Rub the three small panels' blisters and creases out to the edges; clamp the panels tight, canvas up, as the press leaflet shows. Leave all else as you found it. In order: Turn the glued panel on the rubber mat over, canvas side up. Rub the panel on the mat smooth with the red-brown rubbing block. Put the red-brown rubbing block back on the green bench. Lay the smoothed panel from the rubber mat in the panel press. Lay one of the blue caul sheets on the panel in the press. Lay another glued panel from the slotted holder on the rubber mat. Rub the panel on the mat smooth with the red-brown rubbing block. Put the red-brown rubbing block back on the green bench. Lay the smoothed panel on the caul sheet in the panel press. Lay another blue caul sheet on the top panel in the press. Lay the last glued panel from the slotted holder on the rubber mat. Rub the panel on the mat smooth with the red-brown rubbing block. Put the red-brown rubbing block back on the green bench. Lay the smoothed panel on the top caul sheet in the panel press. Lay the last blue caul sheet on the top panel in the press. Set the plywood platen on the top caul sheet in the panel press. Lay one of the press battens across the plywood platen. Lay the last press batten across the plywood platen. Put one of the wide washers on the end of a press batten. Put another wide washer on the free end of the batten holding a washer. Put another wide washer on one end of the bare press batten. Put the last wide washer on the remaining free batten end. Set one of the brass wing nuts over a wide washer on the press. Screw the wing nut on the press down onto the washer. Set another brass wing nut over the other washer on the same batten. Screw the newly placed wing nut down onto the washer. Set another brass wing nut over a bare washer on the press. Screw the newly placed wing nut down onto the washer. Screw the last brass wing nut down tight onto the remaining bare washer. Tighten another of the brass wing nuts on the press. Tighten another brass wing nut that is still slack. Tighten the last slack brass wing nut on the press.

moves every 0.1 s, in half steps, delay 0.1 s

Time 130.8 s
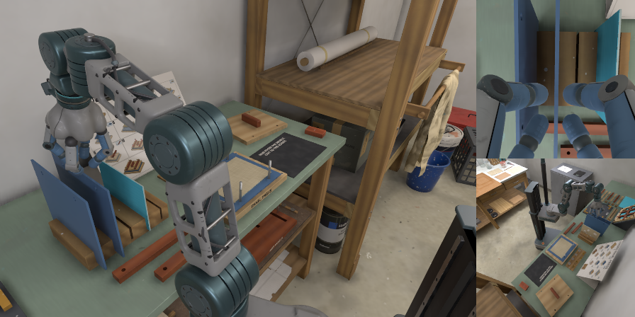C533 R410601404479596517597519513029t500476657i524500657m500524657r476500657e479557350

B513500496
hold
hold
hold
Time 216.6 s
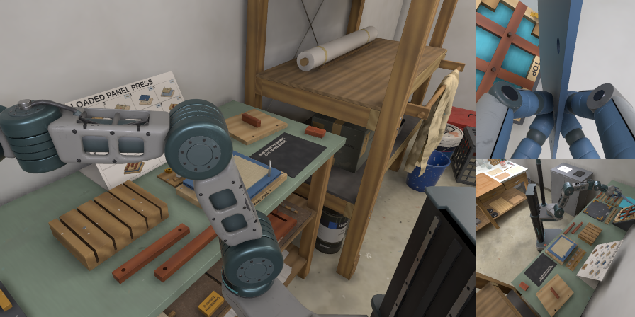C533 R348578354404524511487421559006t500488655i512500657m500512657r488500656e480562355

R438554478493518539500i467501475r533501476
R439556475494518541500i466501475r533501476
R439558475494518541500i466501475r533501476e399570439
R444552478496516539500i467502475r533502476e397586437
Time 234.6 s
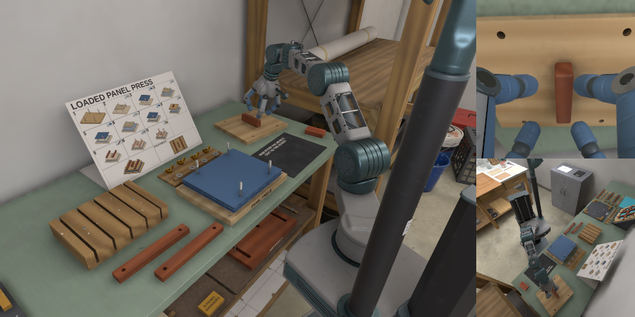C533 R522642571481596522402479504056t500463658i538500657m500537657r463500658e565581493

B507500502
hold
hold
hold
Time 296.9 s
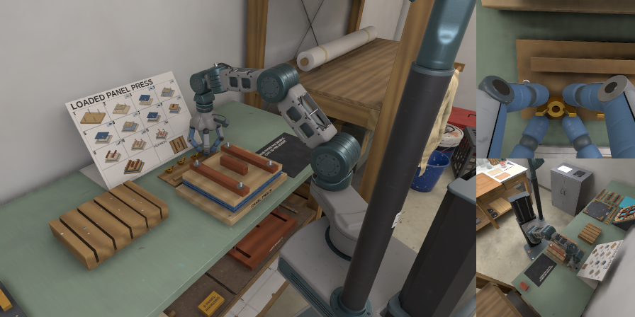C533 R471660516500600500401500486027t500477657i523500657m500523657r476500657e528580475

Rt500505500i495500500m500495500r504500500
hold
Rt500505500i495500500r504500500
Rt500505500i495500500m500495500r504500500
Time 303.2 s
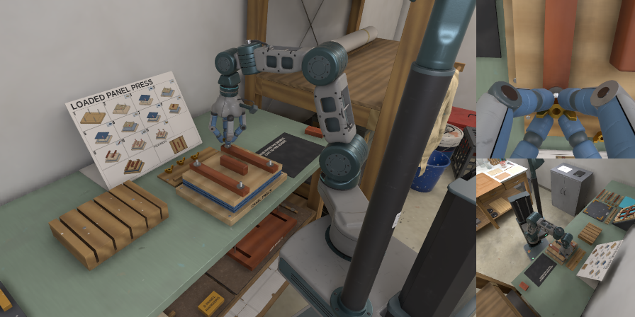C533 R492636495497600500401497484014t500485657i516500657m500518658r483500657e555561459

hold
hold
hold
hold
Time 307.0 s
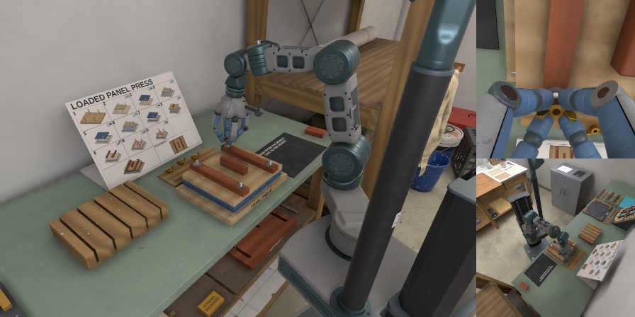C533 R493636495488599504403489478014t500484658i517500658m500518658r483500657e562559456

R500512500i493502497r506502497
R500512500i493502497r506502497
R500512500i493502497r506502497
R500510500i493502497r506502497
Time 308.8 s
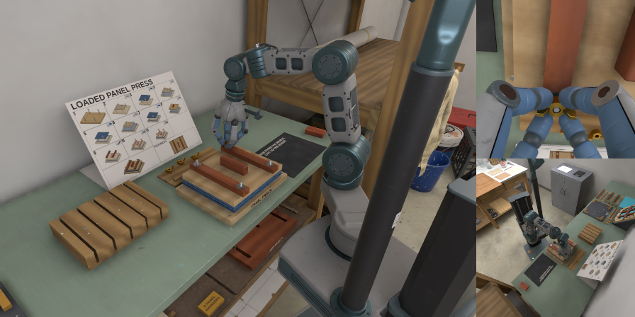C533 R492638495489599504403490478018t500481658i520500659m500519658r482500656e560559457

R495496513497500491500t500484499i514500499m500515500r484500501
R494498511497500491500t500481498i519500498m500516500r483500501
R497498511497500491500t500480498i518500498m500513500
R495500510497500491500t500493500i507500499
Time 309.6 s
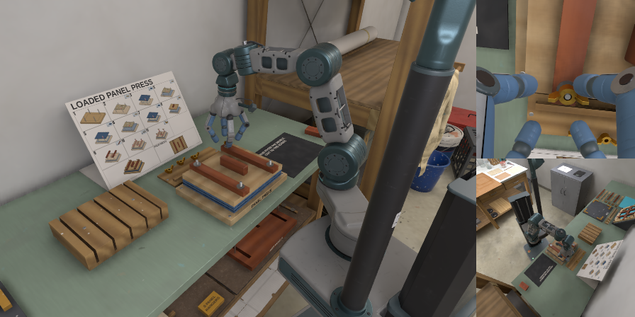C533 R490638499500600500403500478055t500463657i538500658m500536658r464500658e550562461

R464502520t500501500
R472502534500500500500i497500499
R493502545
R513500543i495500499
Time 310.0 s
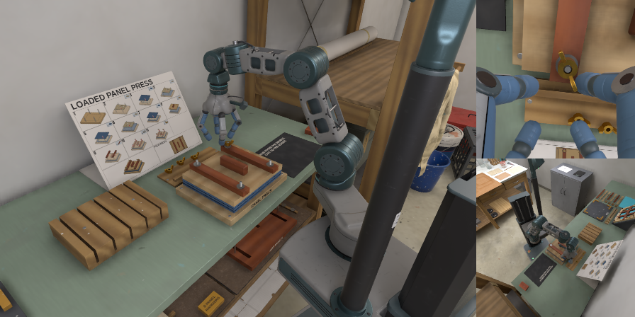C533 R484638504501600500403500477054t500464657i540500658m500536658r464500658e544565464

R531500534i495500499
R543500520i494500499
R545500496i495500499
R542500477i497500499
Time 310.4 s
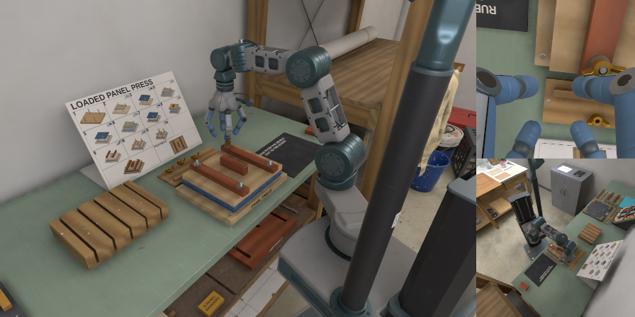C533 R492638509500600500402500478054t500464657i533500657m500536658r464500658e549564465

R525500463
R507500455i503500500
R487502457i505500501
R470502465i507500502
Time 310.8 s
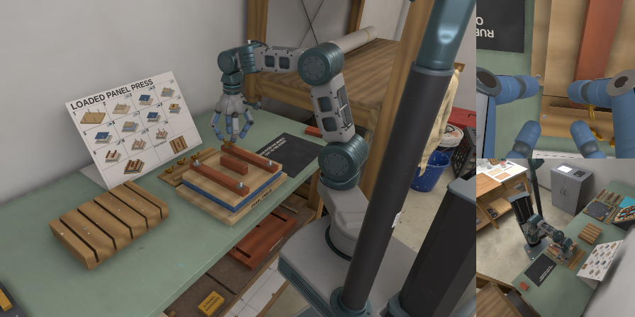C533 R495638502500600500402500478054t500464657i529500655m500536658r464500658e553562462

R458502482i509500502
R449502501i509500503
R455502523
R472500537
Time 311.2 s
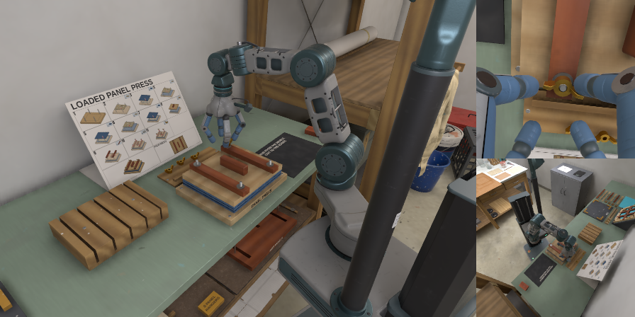C533 R487638500501600500403501477054t500464657i540500658m500536658r464500658e548563461

R493500545i498500500
R511500544i495500499
R530500532i493500498
R542500518i492500498
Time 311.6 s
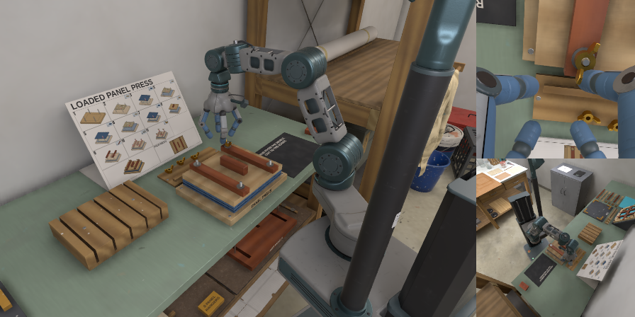C533 R486638508500600500403500477054t500464657i543500659m500536658r464500658e544566466

R547500497i492500498
R543500479i494500499
R528500463
R510502455i502500501
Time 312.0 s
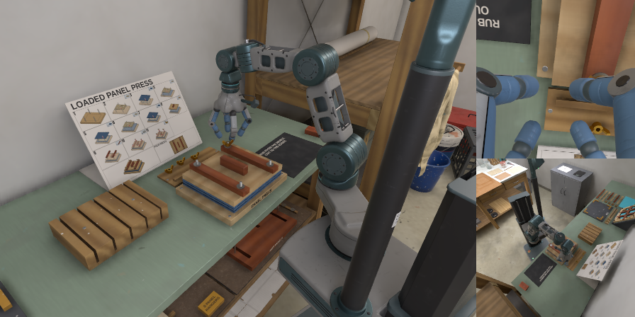C533 R495638506500600500402500478054t500464657i531500656m500536658r464500658e552562463

R487502457i504500501
R470502465i507500502
R457500483i508500502
R449502501i507500502
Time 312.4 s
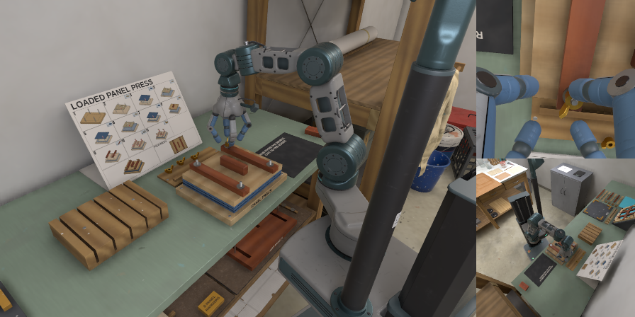C533 R491638499501600500403500478054t500464657i535500657m500536658r464500658e550562460

R455502523i504500501
R472500537i501500500
R496500545i498500499
R511500544i496500499
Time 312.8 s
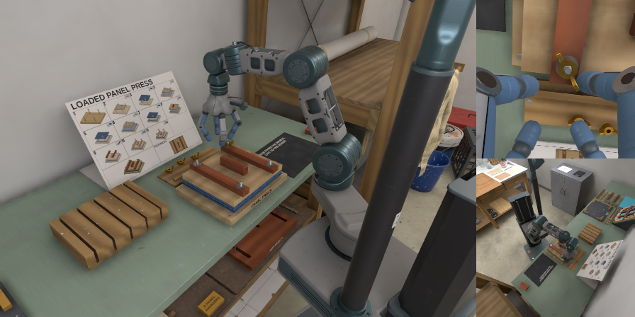C533 R485638505501600500403501477054t500464657i543500659m500536658r464500658e543565464

R529500533i493500499
R542500518i492500498
R547500497i492500498
R543500479
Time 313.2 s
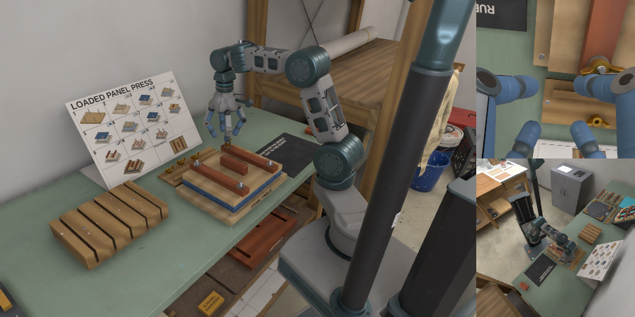C533 R491638509500600500402500478054t500464657i536500657m500536658r464500658e546565466

R528500463i499500500
R509502454i502500501e523490481
R487502457i504500501
R471502467i506500502
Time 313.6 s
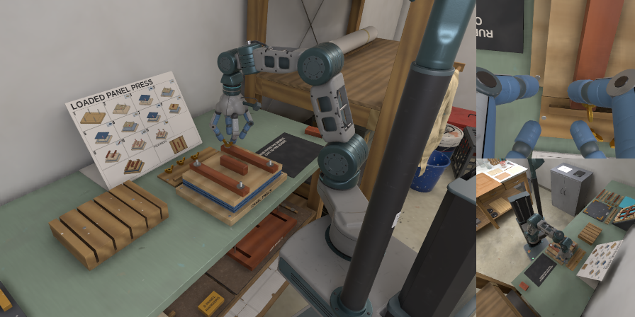C533 R495639502500600500402500478054t500464657i530500656m500536658r464500658e553562462

R457502483i508500502
R449502501i507500502
R455502523i504500501
R472500537
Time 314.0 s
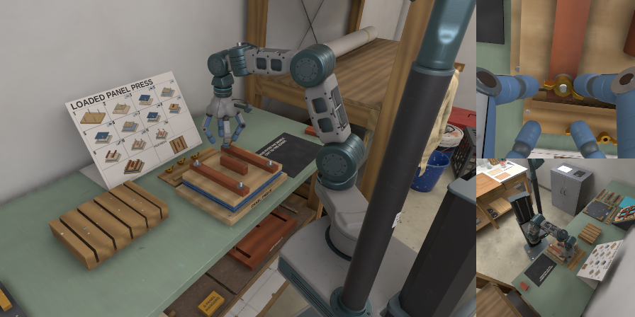C533 R486639501501600500403501477054t500464657i540500658m500536658r464500658e546564462

R494500544
R511500544i496500500
R530500532i494500499
R540500517i493500499
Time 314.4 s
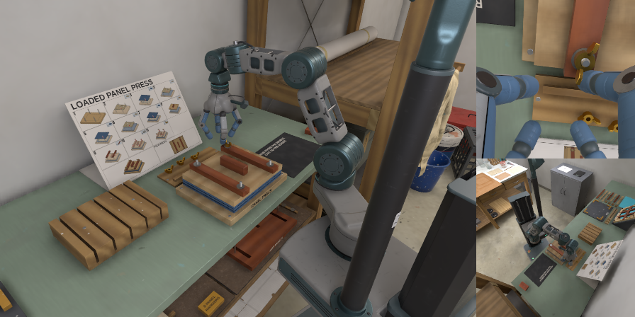C533 R487639509500600500403500478054t500464657i542500659m500536658r464500658e545566466

R531500504i493500498
Ri494500499
hold
hold
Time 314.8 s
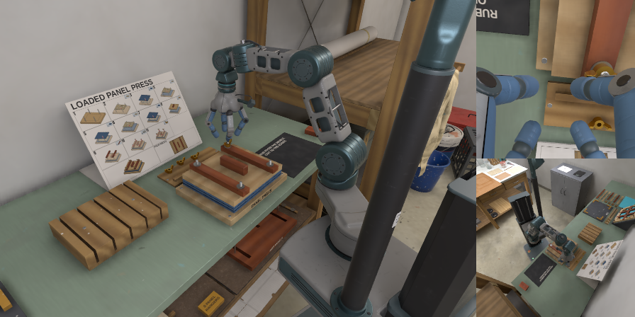C533 R491639509500600500402500478054t500464657i533500657m500536658r464500658e548565466

Ri501500500
R499488499t500505500i498500500m500495500r505500500
R496462498
R483456497500502500500t500512500i491500501m500488500r512500500
R458484493500504500500t500505498i492500498m500491497r508500497
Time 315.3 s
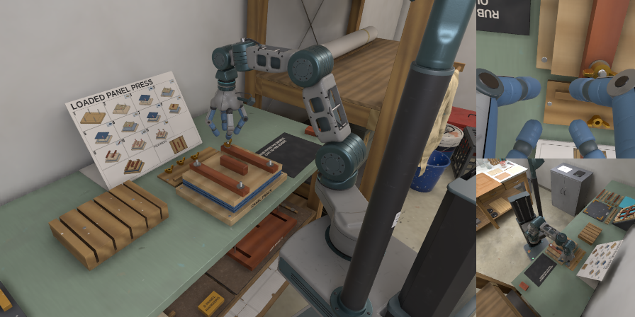C533 R490634509500600500402500478045t500468657i531500657m500532658r468500658e547564465

R439514491500506500500t500503500i498500500m500496500r503500500
R432526489500506500500t500503499i496500498m500495498r505500498
R434524491500508500500t500512496i483500493m500483493r517500493
R434524491500508500500t500501500i499500500m500499500r501500500
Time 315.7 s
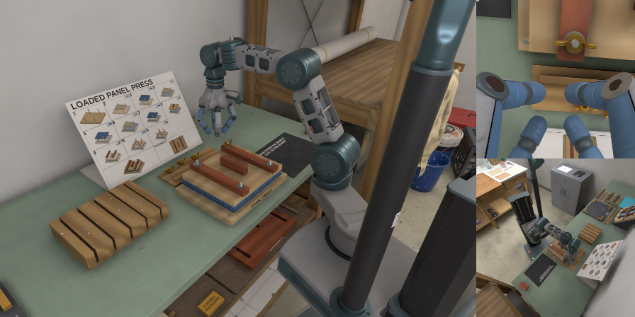C533 R478636507500600500402500482031t500475657i525500656m500524656r475500656e536569467

R434526491501506501500t500507497i489500495m500488495r511500495
R432524489501506501500t500496503i507500504m500507504r493500504
R446518493501506501500t500503499i496500499m500496499r504500499
R470510495t500508497i488500495m500488495r512500495
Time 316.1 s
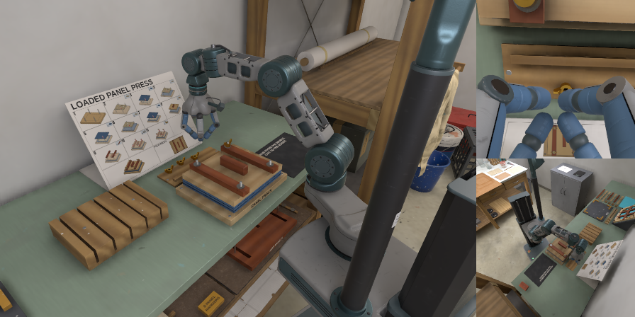C533 R466641505500600500401500487016t500480655i517500653m500516653r483500653e527573467

Rt500498502i505500503m500505503r495500503
Rm500509504
Rr489500505
R500504500t500497501
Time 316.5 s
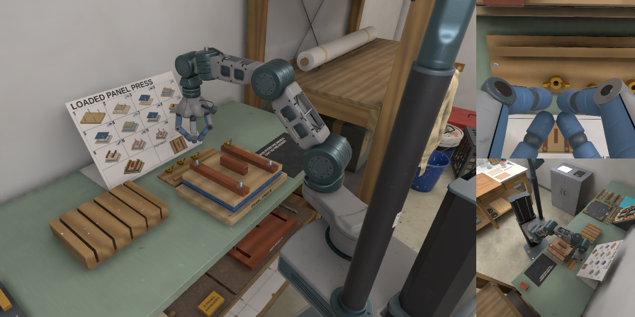C533 R462642505500600500401500488023t500478657i520500656m500520656r480500656e524574467

R501528501
R500556503
R497570503
R499568501500502500500
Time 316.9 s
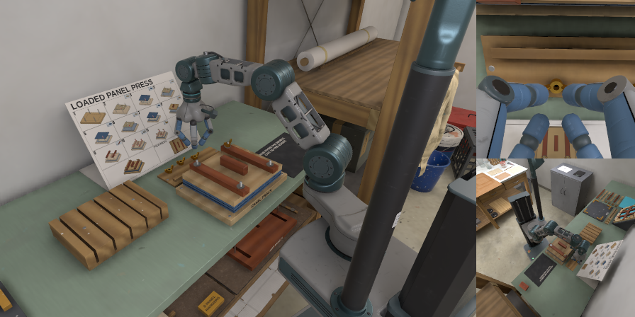C533 R462648505500600500401500488027t500477658i523500658m500523657r477500657e523575467

R501554499e498518510
R501540499500500500500
R501522501
R500508500
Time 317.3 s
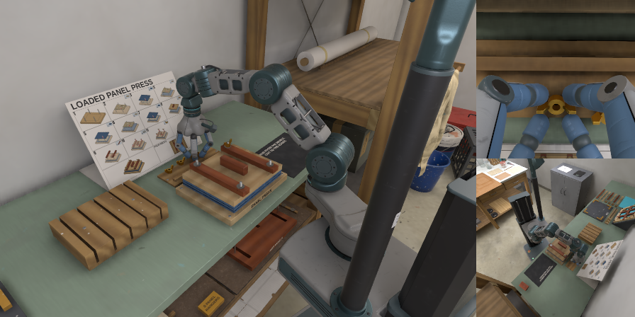C533 R462660505500600500401500489027t500477658i523500657m500523657r477500657e522579469

Rt500505500i495500500m500495500r505500500
hold
Rt500505500i495500500
Rt500505500i495500500m500495500r505500500
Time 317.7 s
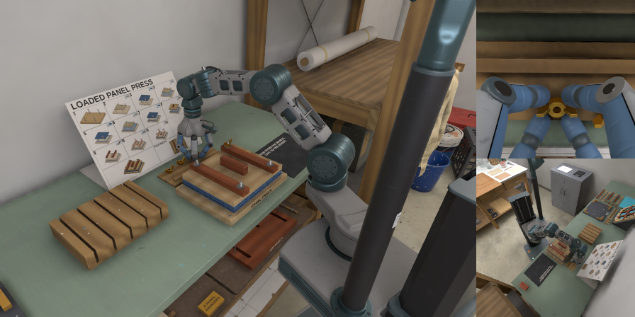C533 R462660505500600500401500489020t500481658i520500657m500520657r480500657e523579469

Rt500505500i495500500m500495500r505500500
Rt500503500i495500500m500499500r505500500
Rt500503498i496500498m500496498r504500498
Rt500505496i492500495m500492495r507500495
Rt500505497
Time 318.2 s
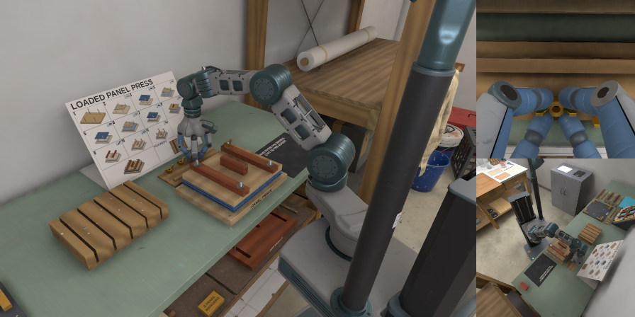C533 R462660505500600500401500488016t500483658i518500658m500518658r483500658e523579469

Rr507500496
Ri493500497m500493497
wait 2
R501500501
R501490501
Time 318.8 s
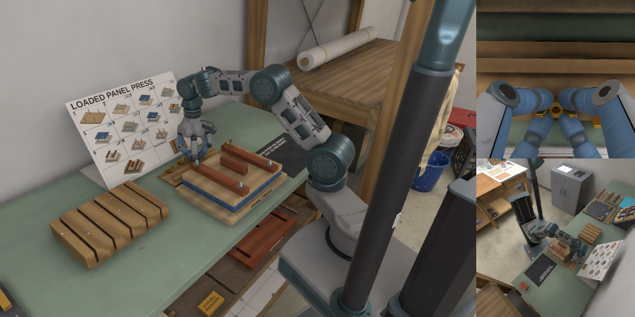C533 R462660505500600500401500488015t500484657i517500657m500517657r483500657e523579469

R503464500
R506436495500498500500
R530420480500488500500
R558414465500480500500
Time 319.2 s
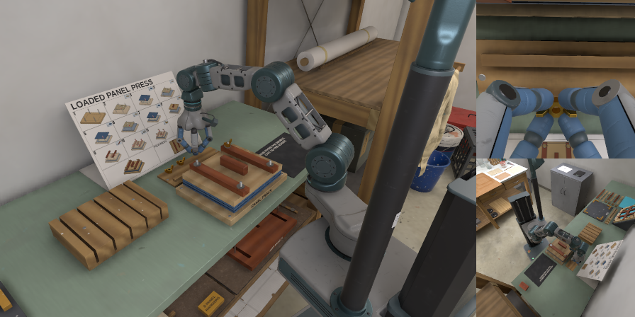C533 R464649503500600500401500485015t500484657i517500657m500517657r483500657e526574467

R579412456500474500500
R585414450500470500500
R592434444499466499500
R602456440499464499500
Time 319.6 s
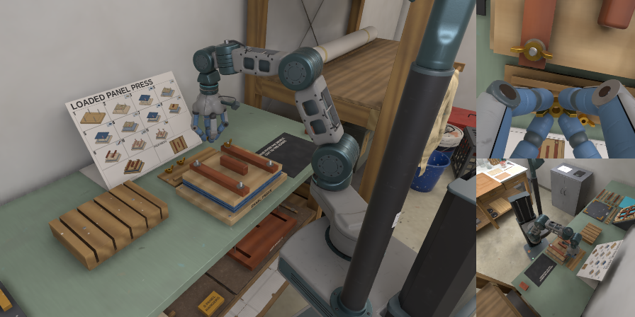C533 R482632493499600501406500465015t500484657i517500657m500517657r483500657e546562459

R611480434497462497500
R614494432497460497500
R614502432499460499500
R617502432499460499500
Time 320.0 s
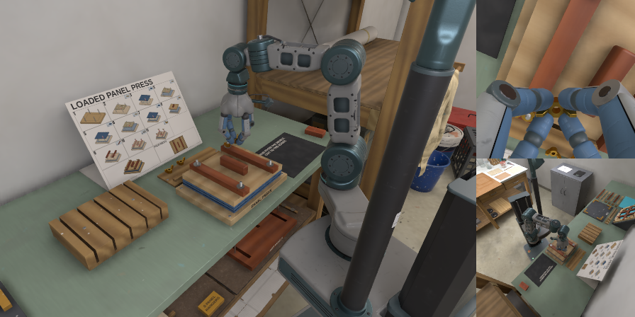C533 R505630480499600501420500440015t500484657i517500657m500517657r483500657e571556449

R617502432499460499500
R607502436497462497500
R568502458497476497500
R526502484
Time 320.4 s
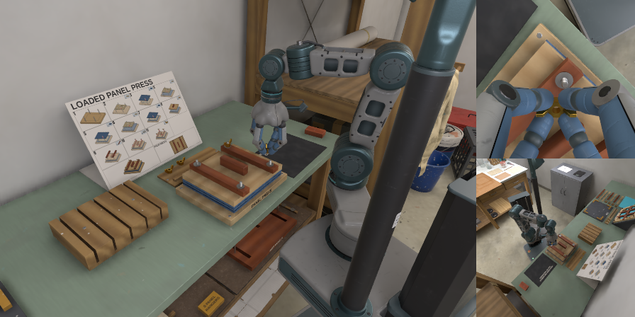C533 R526630468499600501437500423015t500484657i517500657m500517657r483500657e594557442

hold
hold
hold
R499520499500496497500
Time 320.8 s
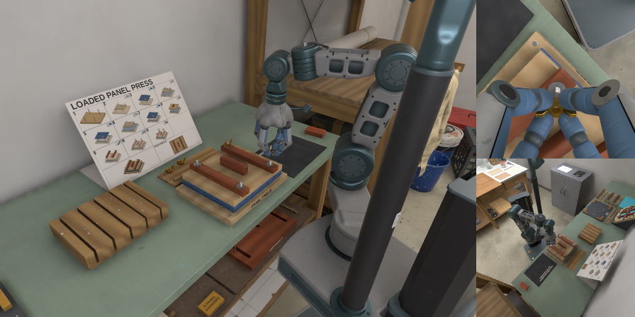C533 R527630467500600500437500422015t500484657i517500657m500517657r483500657e594557442

R496538498499494496500t500504498i492501497r506501498
R496530498
R500510500
hold
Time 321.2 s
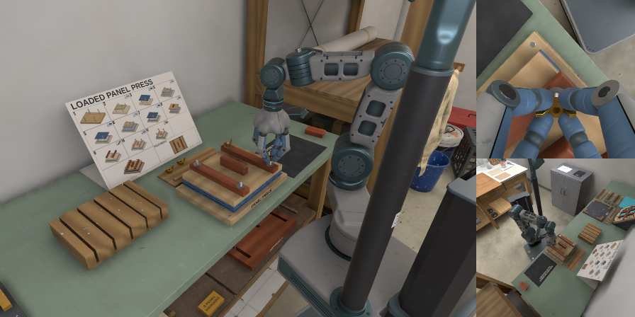C533 R526635467502600499439501421015t500484657i517500657m500517657r483500657e591557443

Ri493501496r507501496
Ri493501496r507501496
R500502500i493501496r507501496
R500506500i493501496r506501497
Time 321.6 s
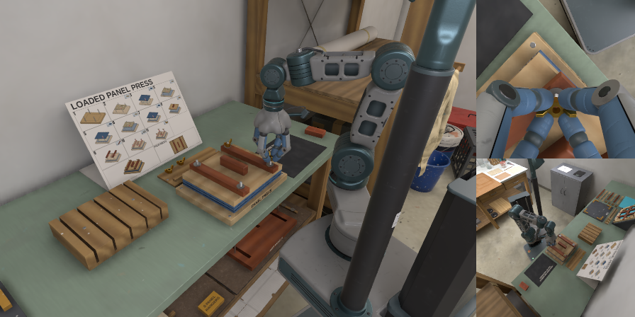C533 R526635467502600499439501421015t500484657i517500657m500517657r483500657e591557443

R500510500
R500512500i493501497r506501498
R500512500
R500512500i493501497r506501497
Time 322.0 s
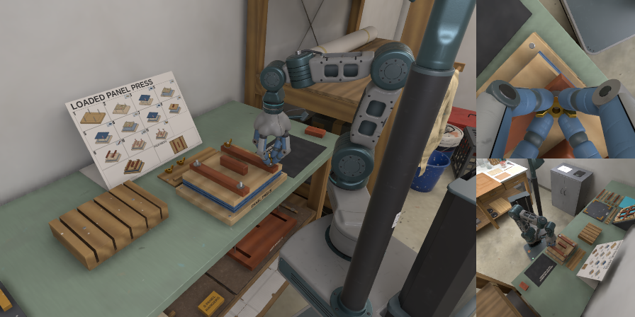C533 R526638467502600499439501421015t500484657i517500657m500517657r483500657e591557443

R500510500i493501497r507501497
Ri492501497r506501497
R500500500i492501497m500492497r506501498
Ri492501497r506501498
Ri492501496r506501497
Ri492501496r506501497
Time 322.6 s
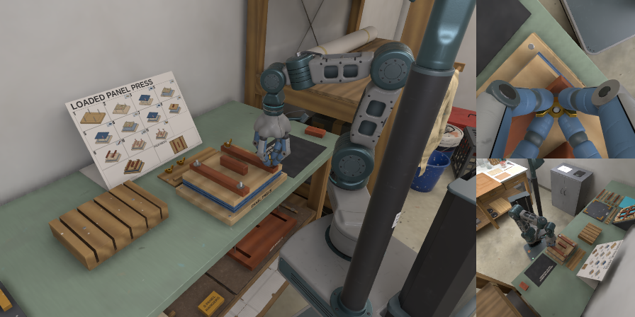C533 R526639467502600499439501421015t500484657i517500657m500517657r483500657e591557443

Ri492501496r506501497
Ri492501496r506501497
Rt500503499i494501497m500494497r505501498
R500498500t500501499i498500499m500498499r502500499
R502496496t500499500i501500500m500501500r499500500
R504494496t500497500i503500500m500503500r497500500
R507494493t500495500i505500500m500505500r495500500
R507496493501500501500t500485500i515500500m500515500r485500499
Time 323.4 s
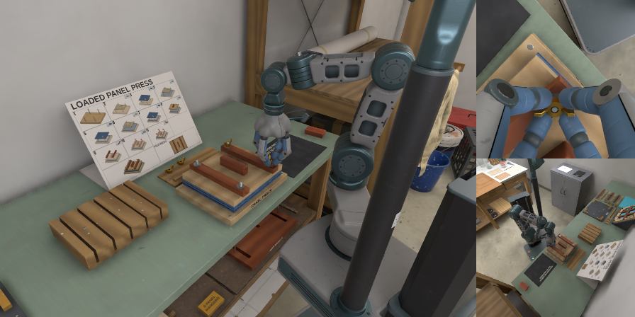C533 R527638466502600500439501421021t500480657i520500657m500520657r479500658e592557443

R507498493t500483500i516500500m500517500r480500499
R507500493i513500500m500513500
R507500496499500501500r493500500
R507500496500500503500r500500501
